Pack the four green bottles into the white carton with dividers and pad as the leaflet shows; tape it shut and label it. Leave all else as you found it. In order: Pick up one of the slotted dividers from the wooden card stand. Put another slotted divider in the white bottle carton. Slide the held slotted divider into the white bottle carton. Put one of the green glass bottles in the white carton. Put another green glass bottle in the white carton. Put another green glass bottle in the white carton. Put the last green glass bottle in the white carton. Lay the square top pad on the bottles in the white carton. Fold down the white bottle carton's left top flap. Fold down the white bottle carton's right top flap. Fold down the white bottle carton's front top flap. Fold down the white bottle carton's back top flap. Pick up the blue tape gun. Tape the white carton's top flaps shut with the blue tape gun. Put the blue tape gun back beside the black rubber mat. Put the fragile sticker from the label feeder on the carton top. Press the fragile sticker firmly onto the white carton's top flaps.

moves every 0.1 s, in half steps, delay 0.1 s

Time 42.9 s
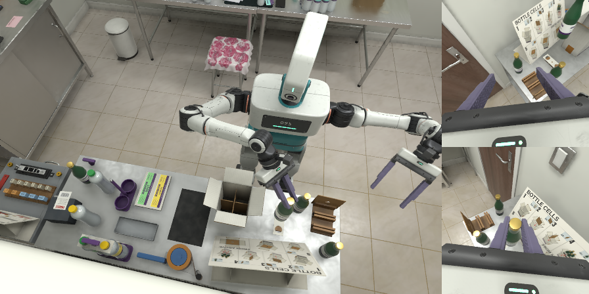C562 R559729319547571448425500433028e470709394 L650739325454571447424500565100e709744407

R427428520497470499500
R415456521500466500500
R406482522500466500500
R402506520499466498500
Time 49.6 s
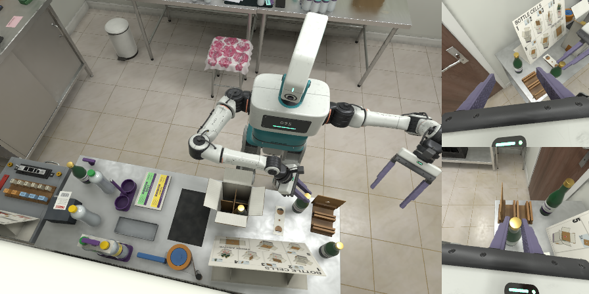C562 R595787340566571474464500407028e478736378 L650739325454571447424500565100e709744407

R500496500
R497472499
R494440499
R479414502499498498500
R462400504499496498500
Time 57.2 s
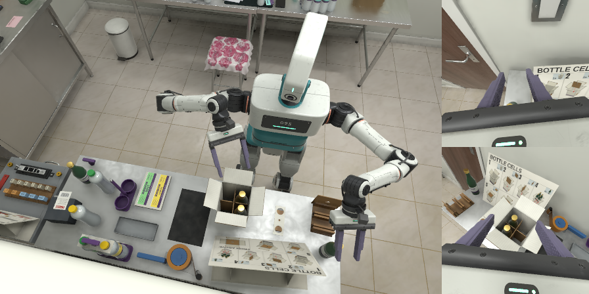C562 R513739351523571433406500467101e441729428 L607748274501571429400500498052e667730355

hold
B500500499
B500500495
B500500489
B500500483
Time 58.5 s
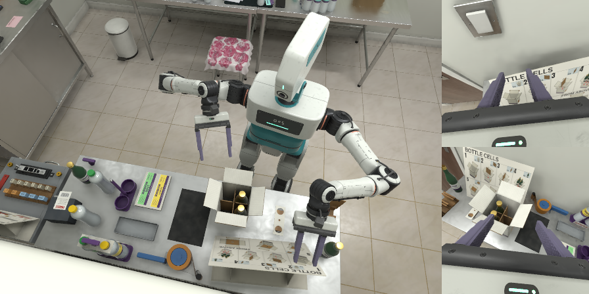C562 R491739370506571429400500491101e441729462 L563748272484571431403500523052e641730335

R498500501 B500500439
B500500435
B500500432
B500500429
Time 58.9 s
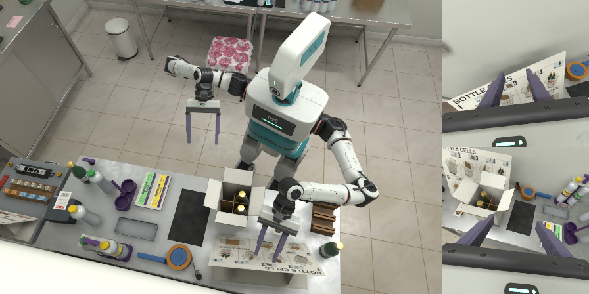C562 R478739388492571430401500512101e447729489 L528748278471571436409500542052e617730324

B500500426
L498498501 B500500423
B500500421
B500500420
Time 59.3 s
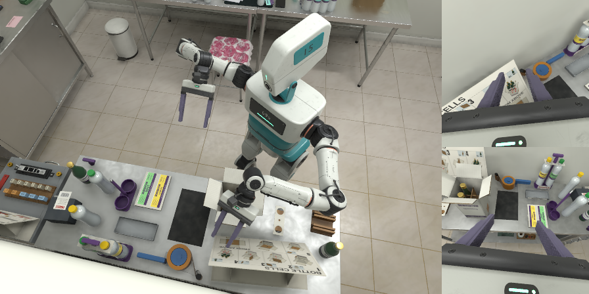C562 R467739413475571434406500535101e461729519 L489748294456571445422500562052e587730318

B500500419
B500500418
L500500500 B500500417
B500500417
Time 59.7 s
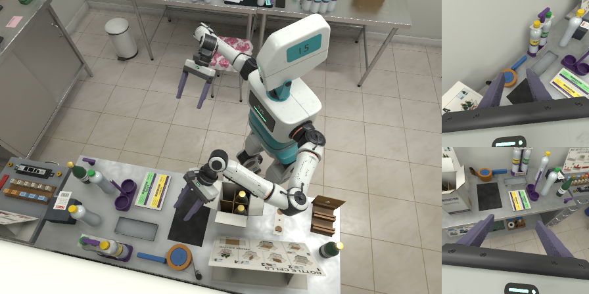C562 R462739442459571442418500558101e483729546 L454748321444571458440500580052e554730320

B500500417
B500500418
B500500419
B500500420
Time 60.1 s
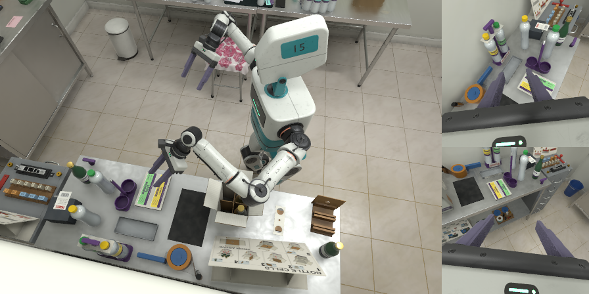C562 R465739472446571454436500577101e512729566 L426748357435571473462500593052e522730330

B500500422
B500500424
B500500427
B501500430
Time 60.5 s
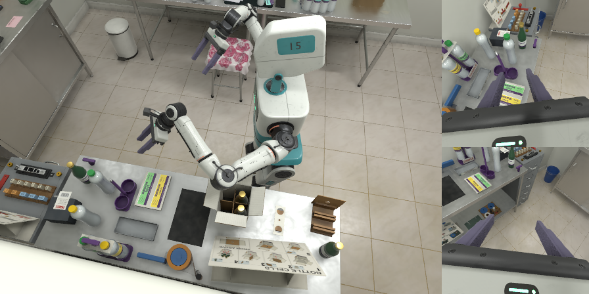C562 R474739497437571468456500590101e542729578 L409748395430571490485500599052e496730346

B501500433
B500500437
L502500499 B499500441
B500500445
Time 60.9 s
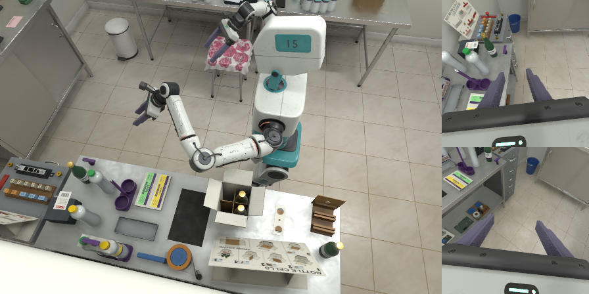C562 R486739517432571482474500597101e569729582 L402748429430571504505500600052e478730363

B500500449
B500500453
L499500498 B500500458
B500500464
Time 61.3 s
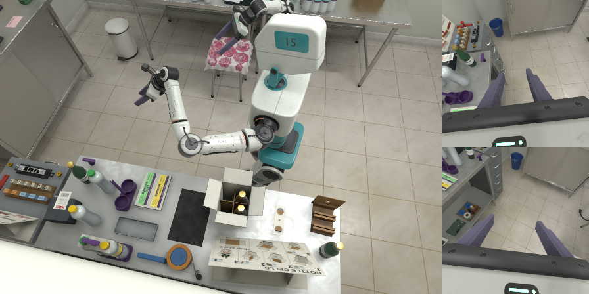C562 R498739529430571492489500599101e589729582 L402748455431571514520500598052e467730379

R499500498 B500500469
B500500474
B500500480
L501500497 B500500486
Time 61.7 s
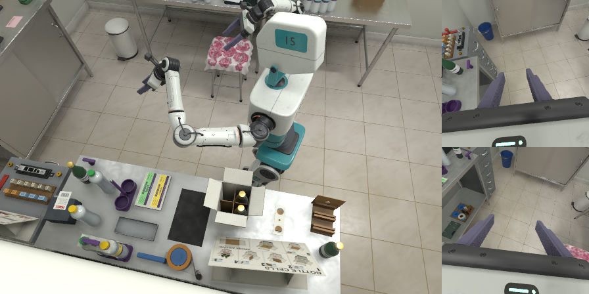C562 R505739535429571498497500600101e600729580 L403748469432571520528500596052e462730388

R499500498 B500500491
B501500497
B505500504
B514501513
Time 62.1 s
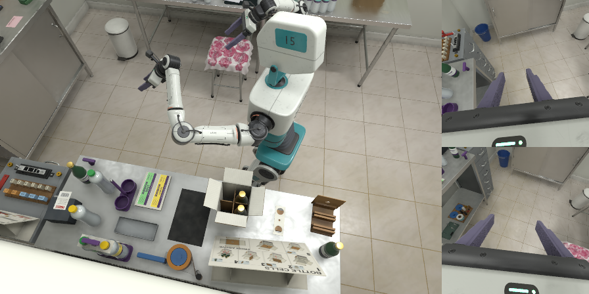C562 R505739536429571499498500600101e601729581 L403748471432571521529500596052e460730389

B525501522
R493502500 L494504499 B534501531
B542501538
B550502545
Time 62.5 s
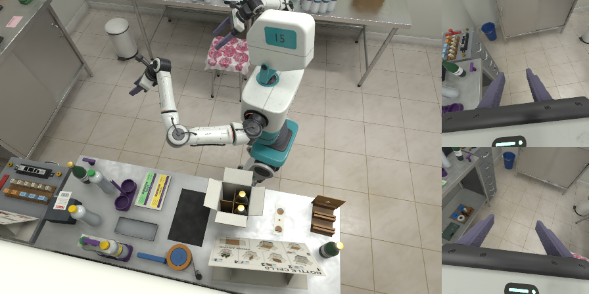C562 R484739536430571492489500599101e575729589 L388748461431571514520500598052e453730385

L499502498 B556502551
R494502499 B561503555
B564504558
L499500498 B565504560
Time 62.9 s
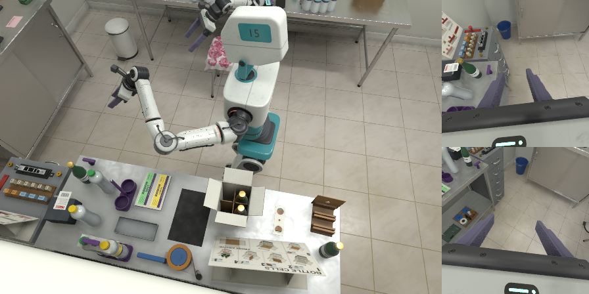C562 R446739530432571480472500596101e526729597 L364748440429571503504500600052e441730376

L499500498500498500500 B565504560
B564503558
B561503555
B557503552
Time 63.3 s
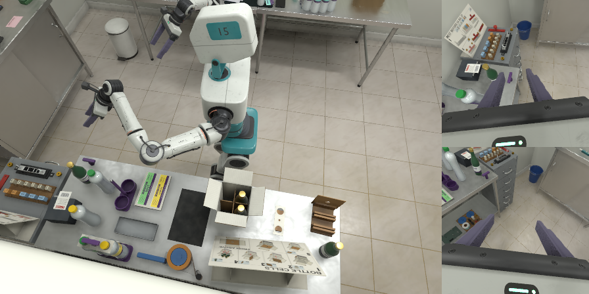C562 R406739516437571468455500590101e473729597 L342748414430571489485500599052e429730364

B551502547
B543502540
R504498502 B535501532
B526501524
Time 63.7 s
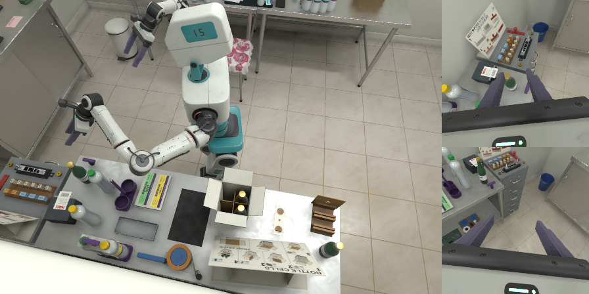C562 R380739502442571461444500583101e437729592 L330749392432571480472500596052e423730355

L501498502 B517500515
R504500502 L501498504 B507500507
hold
R504498502
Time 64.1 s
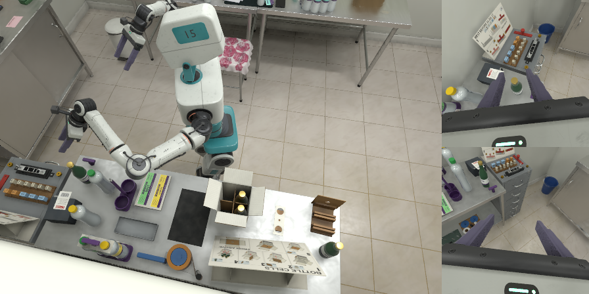C562 R375739499443571459442500581101e429729590 L327748388433571478469500595052e421730353

hold
L499502498500502500500
hold
L500498500500500500500
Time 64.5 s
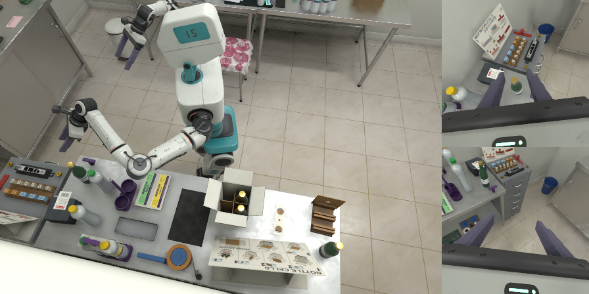C562 R375739499442571459442500581101e429729590 L328748388432571479470500595052e422730353

hold
L500500500
hold
L499504498
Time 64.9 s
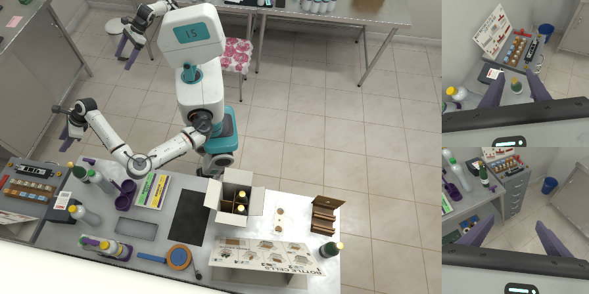C562 R375739499442571459442500581101e429729590 L328748388433571479470500595052e422730353

L494530494
L489560488500498500500
L486574483
L486576483500498500500
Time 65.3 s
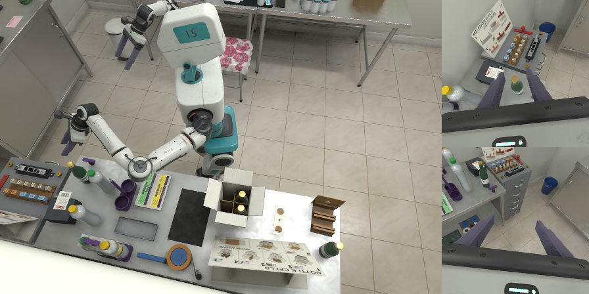C562 R375739499442571459442500581101e429729590 L325759385433571478469500595052e422735351

L487574485
L485570486
L491546490
hold
